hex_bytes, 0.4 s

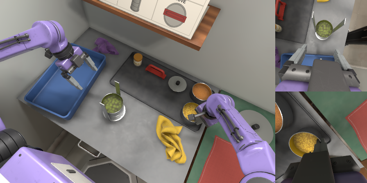R 325 749 224, 0 100 0, 46 0 -89, 3. L -188 575 352, 38 90 -20, -47 0 -88, 94. Base. Camera 798, 4 89 45, 100 -4 0

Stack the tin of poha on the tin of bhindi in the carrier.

7CF7F969A7FA8007F1FFF800800800800800800000800800800
